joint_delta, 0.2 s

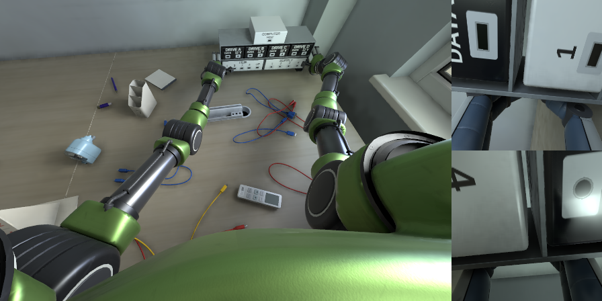R joints 36 57 41 29 -56 -37, 854 -643 824, 99 -10 1, -1 -2 100, 2, tips 0 -10 145, 12 10 147, -12 8 147. L joints -28 59 37 -17 -47 23, 909 -140 822, 98 -19 1, 0 -1 -100, 4, tips 0 12 145, 12 -7 146, -12 -10 147. Torso joints 319. Base. Head -12 62. Camera 98 -16 1306, 46 -10 -88, -21 -98 0

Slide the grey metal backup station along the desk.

R489482535473489518499t500499500i500492496m500500500 L486524457463507537502t500499500i500494503m500500500 B500500500 E499500
